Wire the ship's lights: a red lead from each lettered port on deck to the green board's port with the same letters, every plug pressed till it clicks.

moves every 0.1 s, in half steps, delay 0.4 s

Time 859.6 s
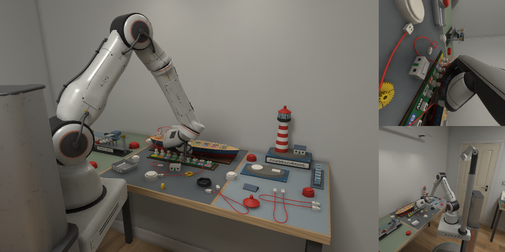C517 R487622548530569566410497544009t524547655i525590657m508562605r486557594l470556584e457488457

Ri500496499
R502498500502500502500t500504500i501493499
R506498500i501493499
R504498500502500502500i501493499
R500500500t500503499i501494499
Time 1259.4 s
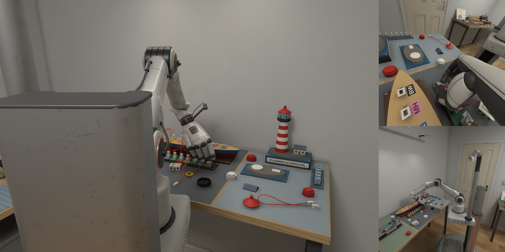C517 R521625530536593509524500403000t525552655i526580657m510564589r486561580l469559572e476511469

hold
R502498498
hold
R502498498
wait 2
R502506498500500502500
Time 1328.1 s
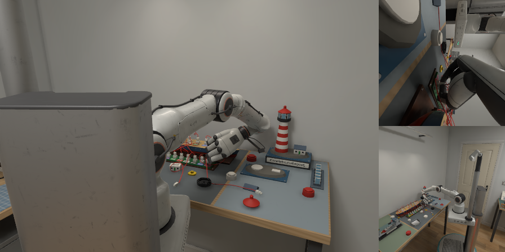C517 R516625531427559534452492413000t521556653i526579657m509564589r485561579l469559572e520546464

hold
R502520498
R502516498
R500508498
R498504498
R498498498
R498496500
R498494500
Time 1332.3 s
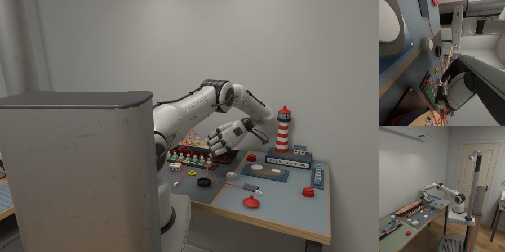C517 R520618529430564532454494411006t524547655i525587657m509562605r486557594l470556585e519537462

hold
hold
hold
Rt500503500i500497500
Rt500505500i501495500
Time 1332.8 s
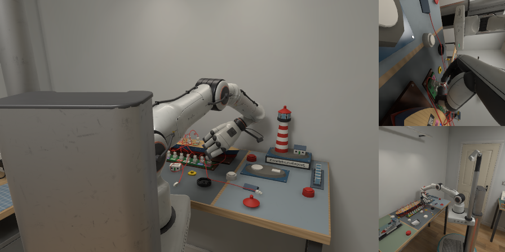C517 R516621531434569529456496410006t524547655i525586657m509562605r486557594l470556585e516536464

Ri501495500
Rt500503500i501494499
Rt500503500i500494500
Rt500503500i500495500
Rt500503500i500495500
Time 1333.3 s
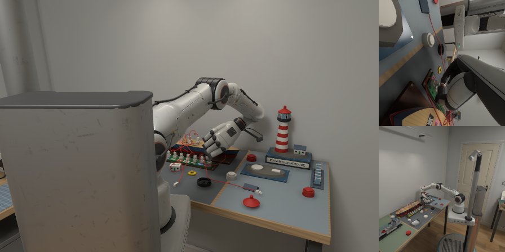C517 R516621531434570529456496410000t524551654i526583657m509562605r486557594l470556585e516536464

Rt500504500i500499499
Rt500504500i500500499
Rt500500499i500498499
Rt501505496i502491496m500500498r500500498l500500498
R498500498t502512493i503485492m500499495r500500496l501500496
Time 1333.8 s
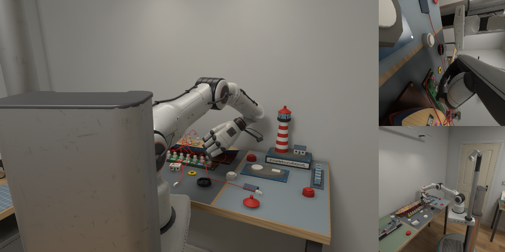C517 R516621531434570529456496410000t524555655i526577658m509562605r486557594l470556585e516535464

Rt503518490i504481488r500500496
R498502498m500500495r500500496l501501496
R498504498m500500495r500500496l501501496
R498508498m500500496r500501496
R498510498m500500496r500501496l500501497
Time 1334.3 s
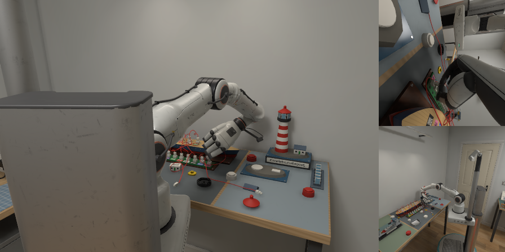C517 R516621531434570529456496410000t524555654i526577657m509561602r486557591l470556582e516535464

R500514498m500500496r500501496l500501497
R500516498m500500496r500501496l500501497
R498518498m500501496r500501497l500501497
R496520500
Rm500502498r499502498l500501498
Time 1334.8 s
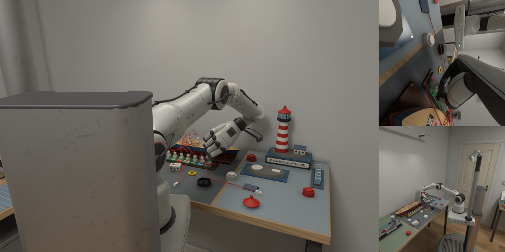C517 R516621531434570529456496411000t524556654i526577657m509561595r486558585l470557576e516536464

hold
hold
R498520498
R498522498
hold
hold
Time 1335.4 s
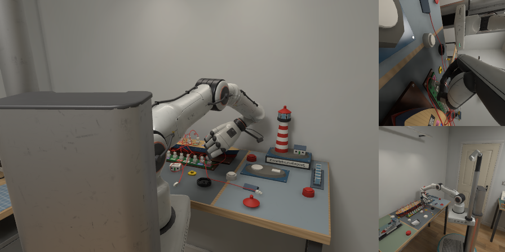C517 R517622531435570530455496411000t522556653i526578657m509564590r486560580l469559572e516536464

R498510498t505516492i504480488r500501499
R498502498t504511495i503486491m500500503r500500502l501499502
R498502498t503500499i500498496m500498510r500499505l501497508
Rt502492501i499506498m500500511r500499509l501498508
R500500498t502491502i499507499m499499510r500498506l501498509
Rt501492502i499508501m499500507r500499503l501499506
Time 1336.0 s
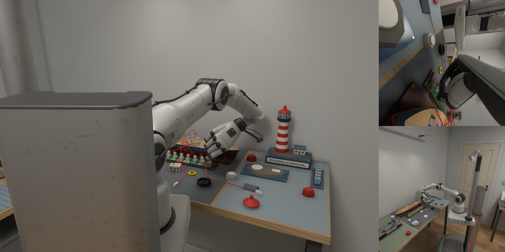C517 R517622531435570529456496411000t522557653i526578658m509564590r486561580l469559572e516536464

R502494496t500497501i499503501m500500503r500500503
R506492496m500500502r500500503
R513492493i500499500r500500503
R519492490
R525488486r500499502
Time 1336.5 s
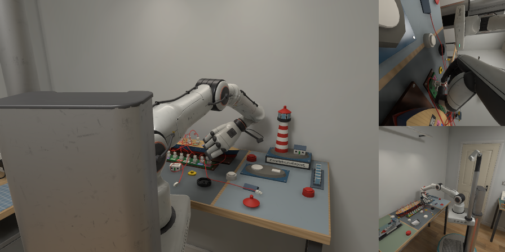C517 R517622531434570529456496410005t524548655i525586656m509562605r486558589l470556584e516536464

R525484486
R517488491
hold
hold
hold
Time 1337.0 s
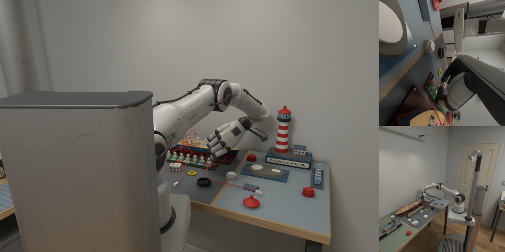C517 R522620529434569529456496410006t524547655i525586657m509562606r486558593l470556585e518537463

R498478494t500499500i500501500
R503454488500500498500
R514436471497502488500
R522436452490504479500
R537448429479504465500
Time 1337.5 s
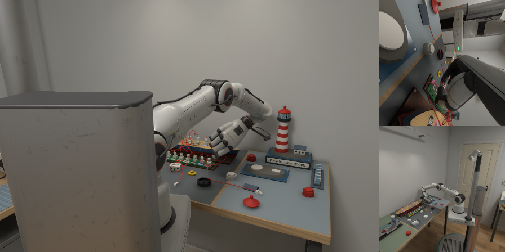C517 R524618528434569529456496410006t524547655i525586657m509562606r486557593l470556585e519537463

R549466408470504454500
R552484400468506448500
R554500398468510444500
R554516398468512444500
R552528400470512448500
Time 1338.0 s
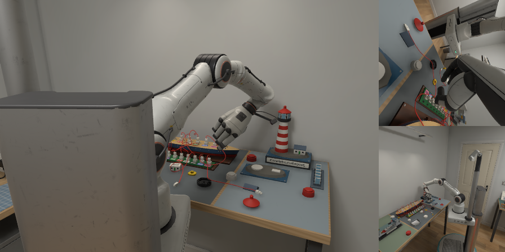C517 R532605515451584523452496412007t524546655i525587657m509562606r486557593l470556585e516517456

R551540406474512454500
R551550410479514458500
R542556426484514469500
R532556443486510481500
R521552462489506491500
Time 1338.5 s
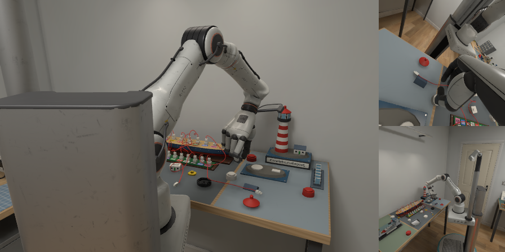C517 R548609487498600500442499419007t524546655i525587657m509562606r486557593l470556585e508498445

R510540479494504498500
R503522492496502500500
hold
R498498498
hold
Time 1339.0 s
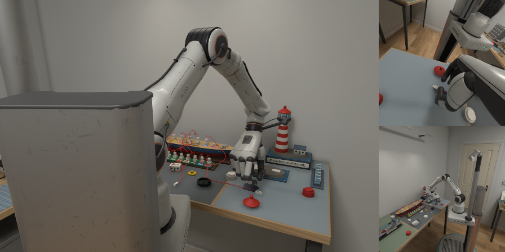C517 R559624471517598487434501425007t524546655i525587657m509562606r486557593l470556585e511499444

R500500498
R502514498
R504528494502500498500
R504532494502498498500
R502524494502498498500
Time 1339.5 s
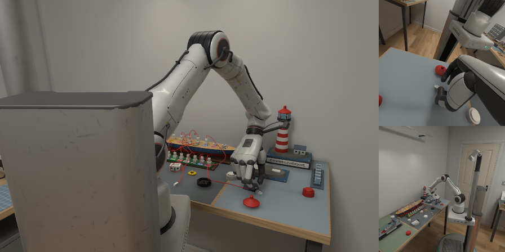C517 R559626470517597485434500425007t524546655i525587657m509562606r486557593l470556585e513501446

R502516496
R502510496
hold
hold
Rt500503500i500498500
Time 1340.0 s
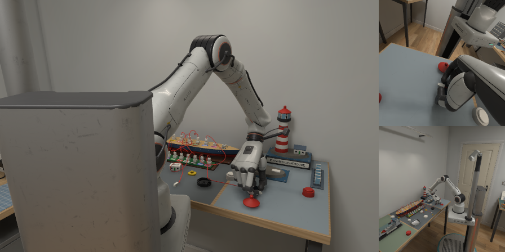C517 R560633469519597486435502424007t524546655i525587657m509562606r486557593l470556585e514504447

Rt500505500i500496500
hold
Ri500496501
Rt500502501i500496501
Rt500502500i500496500
Rt500499499i500499499
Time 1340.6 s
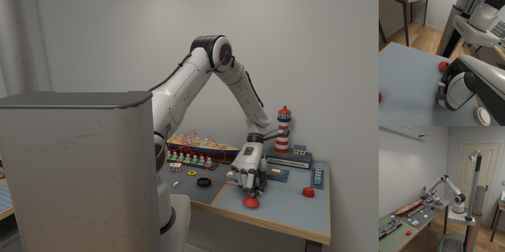C517 R560633469519597486435502424003t524549654i525585656m509562606r486557593l470556585e514504447

Rt501502498i501498498m500500497r500500498l500500498
Rt501504498i501496498m500499495r500500496l501500496
Rr500500496
Rt500505499i500496499m500500495r500500496l501501496
Rm500500495r500500496l501501496
